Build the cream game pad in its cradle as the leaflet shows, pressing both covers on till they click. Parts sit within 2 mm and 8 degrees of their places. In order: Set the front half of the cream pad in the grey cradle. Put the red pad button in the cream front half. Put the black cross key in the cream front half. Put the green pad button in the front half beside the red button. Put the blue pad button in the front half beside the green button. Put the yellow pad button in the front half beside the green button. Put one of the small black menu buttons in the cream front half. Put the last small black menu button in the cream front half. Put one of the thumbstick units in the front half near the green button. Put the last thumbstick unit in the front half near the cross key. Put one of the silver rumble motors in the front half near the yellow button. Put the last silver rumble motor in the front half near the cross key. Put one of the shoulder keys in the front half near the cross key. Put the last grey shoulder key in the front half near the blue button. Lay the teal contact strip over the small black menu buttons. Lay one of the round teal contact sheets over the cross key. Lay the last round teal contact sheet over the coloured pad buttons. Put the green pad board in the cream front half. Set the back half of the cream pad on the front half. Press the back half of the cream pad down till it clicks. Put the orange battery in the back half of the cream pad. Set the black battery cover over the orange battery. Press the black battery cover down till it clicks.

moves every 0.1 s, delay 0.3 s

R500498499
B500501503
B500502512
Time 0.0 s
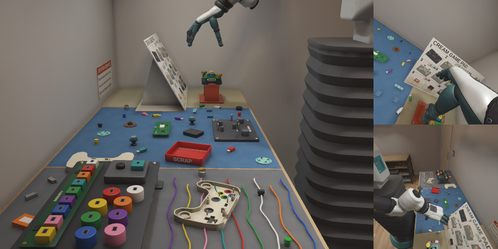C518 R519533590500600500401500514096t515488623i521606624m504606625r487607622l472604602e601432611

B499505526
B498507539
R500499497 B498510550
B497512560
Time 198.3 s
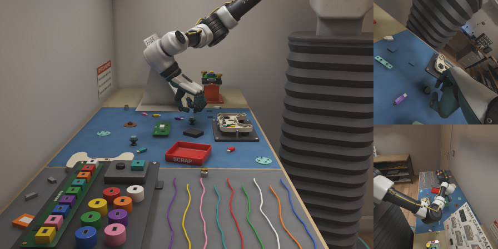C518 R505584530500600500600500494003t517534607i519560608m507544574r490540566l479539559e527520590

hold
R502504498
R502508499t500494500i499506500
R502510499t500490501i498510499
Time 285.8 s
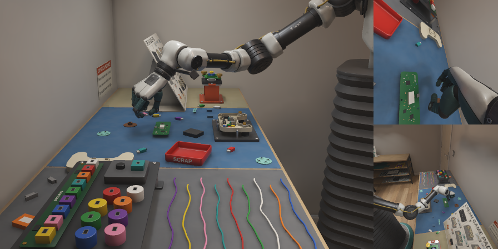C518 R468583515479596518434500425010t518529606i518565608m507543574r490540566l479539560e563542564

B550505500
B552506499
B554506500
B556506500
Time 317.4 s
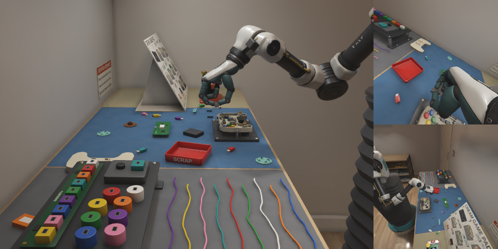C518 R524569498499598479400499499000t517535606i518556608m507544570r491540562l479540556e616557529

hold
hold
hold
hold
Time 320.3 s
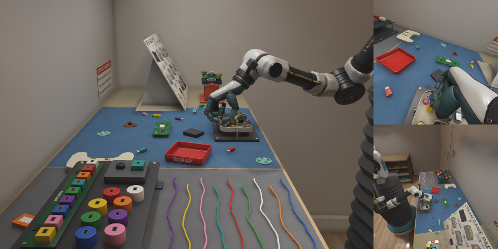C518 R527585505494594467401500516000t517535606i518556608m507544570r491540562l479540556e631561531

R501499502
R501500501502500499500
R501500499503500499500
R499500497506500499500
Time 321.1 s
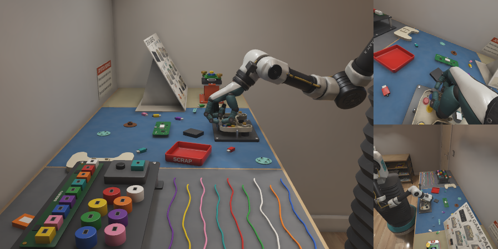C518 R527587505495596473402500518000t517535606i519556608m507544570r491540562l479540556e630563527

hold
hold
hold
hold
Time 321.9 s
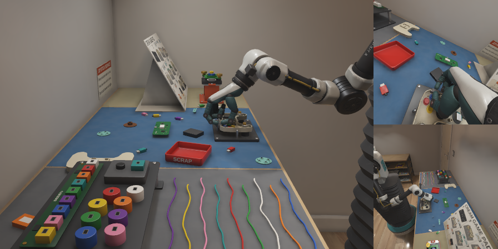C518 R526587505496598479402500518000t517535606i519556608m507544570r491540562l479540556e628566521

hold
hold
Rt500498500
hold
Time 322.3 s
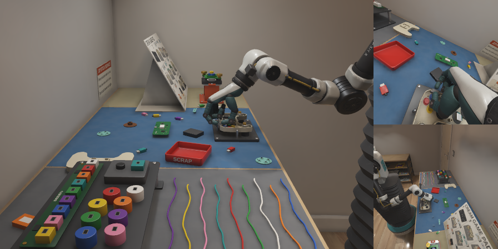C518 R526587505496598479402500518003t517533606i519558608m507544569r491540562l479540556e628566521

hold
hold
hold
Rt500500501
R500494502t499489502i498514500m500500502r500500502l500500501
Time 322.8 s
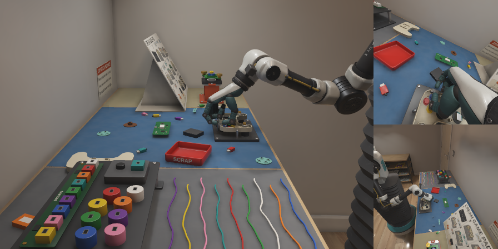C518 R526587505496598479402500518005t517531605i519559608m507544569r491540562l479540556e628566521

R499485506t497481505i497520501m500500503l500500502
R495479519501505500500t498484503m500500504
R491481534500513498500t499492500i499508500r500500502
R489488545500523496500t501499498l500499501
R488493547500529496500
R488496545502532496500
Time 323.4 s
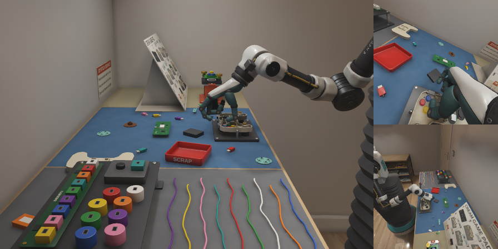C518 R526583508496598479402500519030t515515610i516577609m507544572r491540564l479540558e627564525

R489498541502533495500l500500501
R490498538503534495500
R491498536503533495500
R491499536504533495500
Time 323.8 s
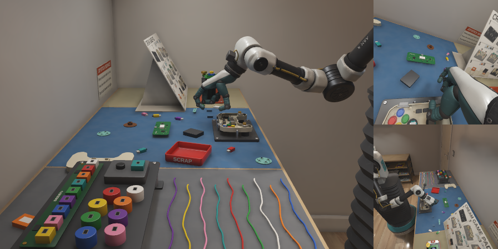C518 R522580523494598480412504546032t516514608i516579609m507544574r491540566l478539559e622559530

R491499537504533495500
R491499537505533494500
R490499538505533494500
R489501537505530495500
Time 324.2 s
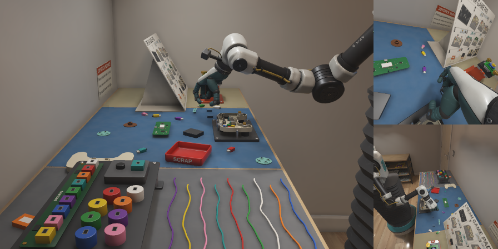C518 R517580541493599487445508583032t516514608i516579609m507544574r491540566l478539560e611558524

R490505537505527496500
R491509533505523496500
R494515526505517497500
R496519516503511498500
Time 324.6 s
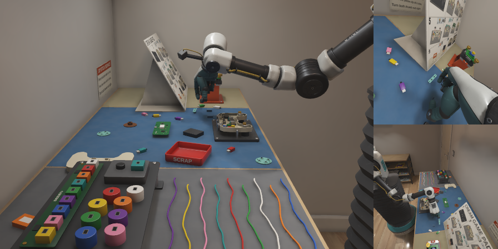C518 R513581557496600494486506599032t516514608i516579609m507544574r491540566l478539560e595551518

R499518508502506499500
R500512502
R501506499
hold
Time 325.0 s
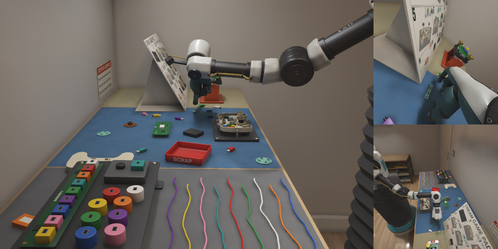C518 R510587568500600499511501599032t516514608i516579609m507544574r491540566l478539560e584542514

hold
hold
hold
hold
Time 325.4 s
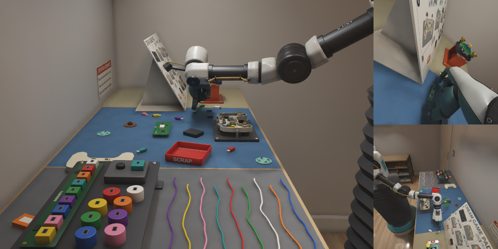C518 R510590569500600500513500599032t516514608i516579609m507544574r491540566l478539560e582540512

hold
R502497499
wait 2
R502498499
hold
R502500499
R503505499500499501500
R503508499
R503507499
R501503499
R501501499
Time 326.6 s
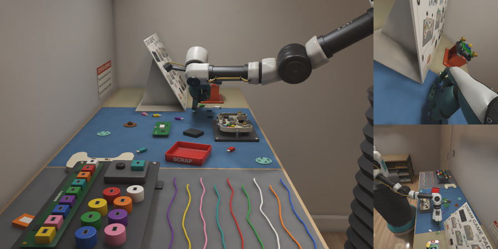C518 R510591569500600500513500599032t516514608i516579609m507544574r491540566l478539560e582540512

hold
hold
hold
Rt500505499i500495499
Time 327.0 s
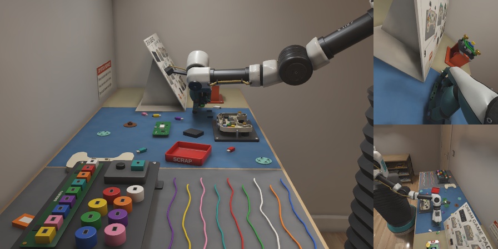C518 R510594569500600500512500599032t516514608i516579609m507544574r491540566l478539560e583541512

hold
hold
Rt499500500
Rm500500498r499500498l501500498
Rt500502499i500496499m500500497r499500497
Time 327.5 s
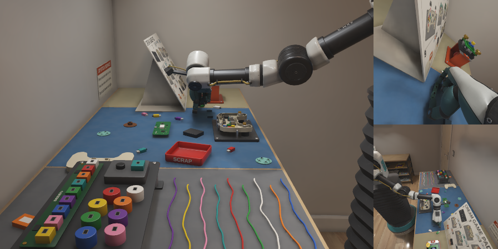C518 R510594569500600500512500599028t516517607i516576608m507544574r491540566l478539560e583541512

Rt501503499m500500497l501500497
Rm500500497r500500497
R502497499r500501498l500501498
R502495499m500500498r500501498
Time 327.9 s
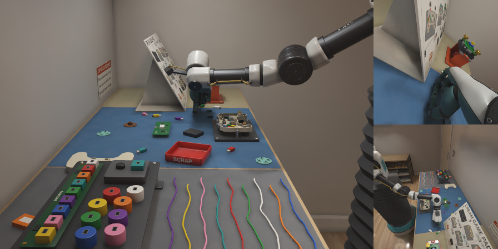C518 R510594569500600500512500599027t516517607i516575608m507544571r490540564l479539558e583541512

R502489499
R501481499
R501474499
R501469499
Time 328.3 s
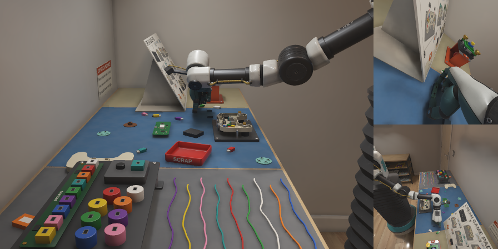C518 R510593569500600500512500599027t517518607i516575608m507544569r490541561l479540556e583541512

R502470499
R502475500
R502483500
R501489499
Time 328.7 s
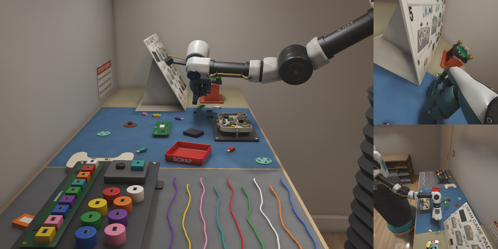C518 R510586569500600500512500599027t517518607i516575608m507544568r490541561l479540555e583541514

R501493499
hold
hold
hold
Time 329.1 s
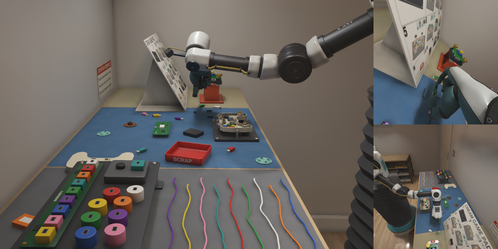C518 R510579569500600500512500599027t517518607i516575608m507544568r490541561l479540555e583540515

B500501500
B499507500
B498519500
B496534499
B494546499
B492555499
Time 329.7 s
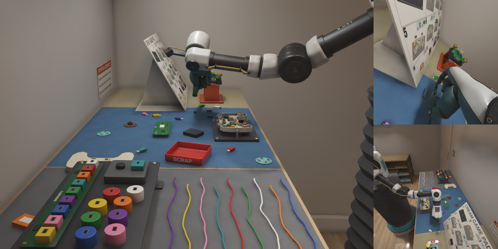C518 R510579569500600500512500599027t517518607i516575608m507544568r490541561l479540555e583540514

B492561500
B492563499
B492561499
B492556499
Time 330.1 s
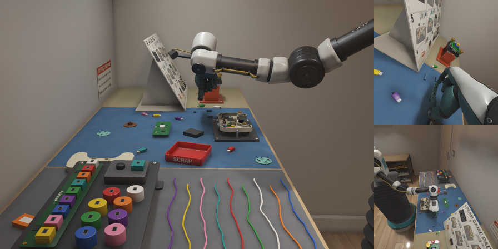C518 R516578551500600500512500599027t517518607i516575608m507544568r490541561l479540555e589541497

B494548500
B495536500
B497523499
hold
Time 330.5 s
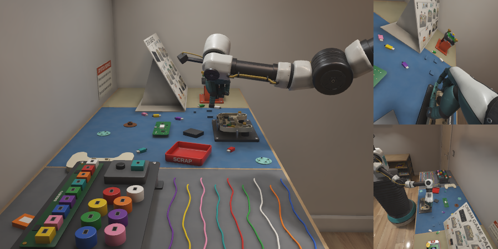C518 R522578530500600500512500599027t517518607i516575608m507544568r490541561l479540555e596540473

hold
hold
hold
hold
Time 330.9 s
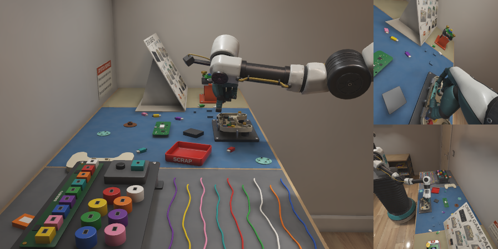C518 R527578517500600500513500599027t517518607i516575608m507544568r490541561l479540555e599540463

hold
hold
hold
hold
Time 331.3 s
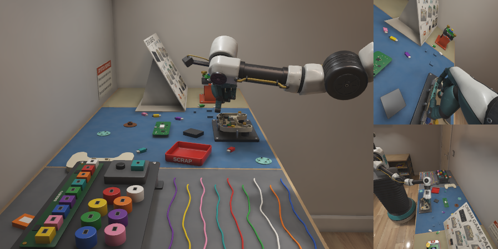C518 R526579518500600500513500599027t517518607i516575608m507544568r490541561l479540555e599540463

hold
hold
R510502497500497500500
R518506495500494500500
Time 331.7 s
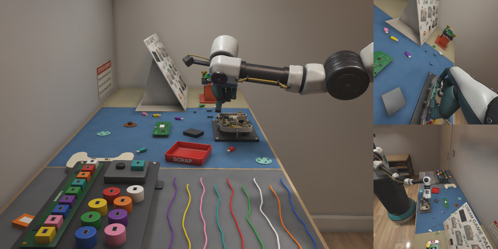C518 R526578518500600500513500599027t517518607i516575608m507544568r490541561l479540555e599540463

R519510495500494500500
R512509497
R505506498500499500500
R502503499
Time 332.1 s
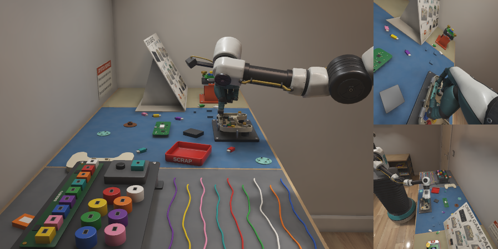C518 R529580517500600500509500600027t517518607i516575608m507544568r490541561l479540555e603544465

hold
hold
hold
R501501499500500505500
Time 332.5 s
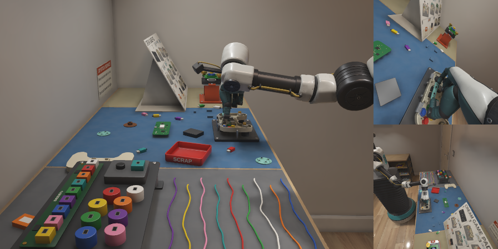C518 R532583516500600500506500600027t517518607i516575608m507544568r490541561l479540555e607548466

R501504499501500508500
R502505499501500507500
hold
R501499499500500501500
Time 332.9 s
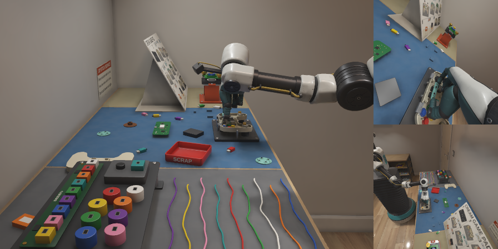C518 R532584516498600500506500600027t517518607i516575608m507544568r490541561l479540555e608548467

hold
hold
hold
R501498499500500503500
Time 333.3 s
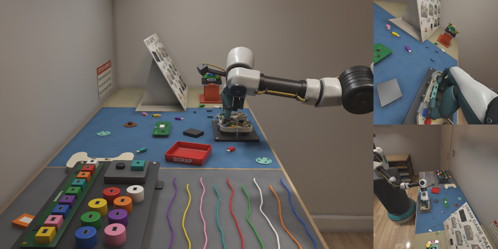C518 R532585516492600501506500600027t517518607i516575608m507544568r490541561l479540555e612550468

R501498499500500504500
R501498499500500504500
R501498499
hold
hold
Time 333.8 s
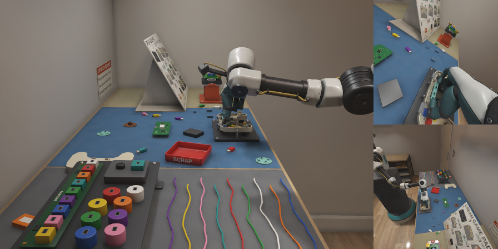C518 R532585516489599501506500600027t517518607i516575608m507544568r490541561l479540555e613551468

R501500499500500502500
R502502500500500503500
R502502500
R502502500
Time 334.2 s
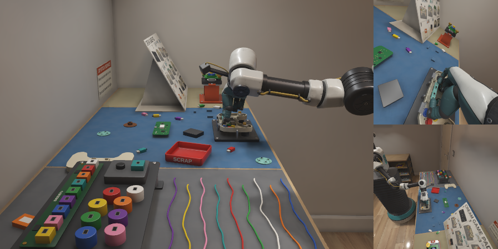C518 R531586516488599501506500600027t517518607i516575608m507544568r490541561l479540555e614551469

hold
hold
hold
Rt500501500
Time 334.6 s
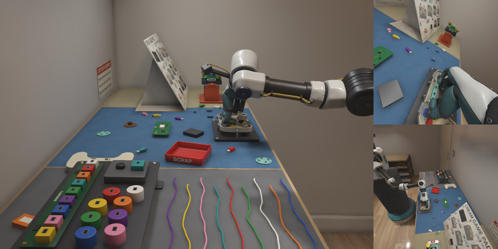C518 R532587516485599501506500600027t516518607i516575608m507544568r490541561l479540555e615552469

Ri500499500
Rt500499500i500501500
Rt499497501i499503500
Ri500503500
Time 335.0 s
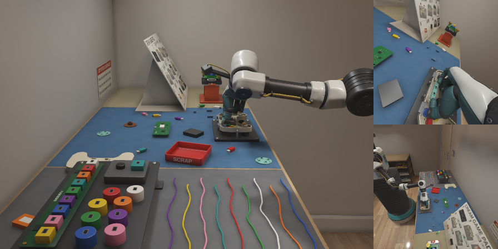C518 R532587516485599501506500600027t516518607i516575608m507544568r490541561l479540555e615552469

hold
Rt501499500
Rt501500500
hold
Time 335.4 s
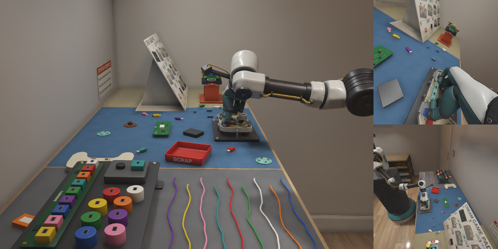C518 R532587516485599501506500600031t515515608i516578608m507544568r490541561l479540555e615552469

hold
R501487497t500502500i500498500m499499506r500499505l500499504
R503476492501499500500t500509499i501492498m500499503r500499503l500499502
R507470479501496500500t501516497i502485495m500500499r500500499l500500499
R513475464501490500500t500499499i500501500m500501502r500500502l501500501
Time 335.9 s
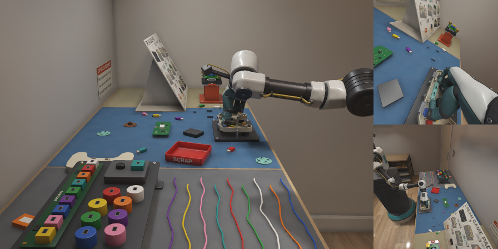C518 R532587516485599501506500600031t516515608i516578608m507544569r490541561l479540556e615552469

R516484453502482499500i499507502r500500502l500500502
R517491450502474499500m500500504r500500502l500500502
R517496451503469498500r500500501l500500501
R515498455502468498500
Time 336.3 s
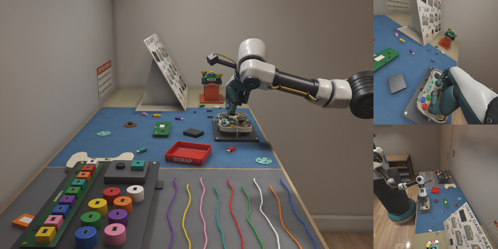C518 R534578507485599501497499600019t516523606i517571606m506544572r490540564l479539558e618554470

R514499458502468497500
R513499459502468497500
R513499458503467497500
R513499457503467497500
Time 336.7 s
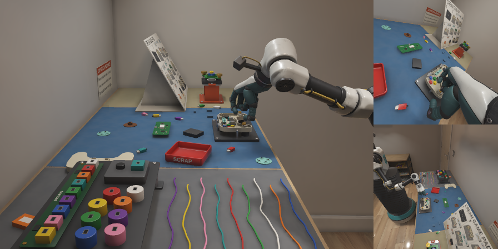C518 R540576489487599499459495591028t516517607i516577608m506544574r490540566l478539559e630562468

R514501456502467496500
R514506456502468495500
R513516459501471495500
R511525465501476496500
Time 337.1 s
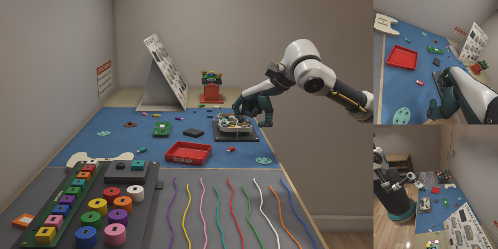C518 R545577475492600499428495569028t516517607i516577608m506544575r490540566l478539559e639566466

R507529478501484498500
R504528489500492499500
R502520496
R501513498
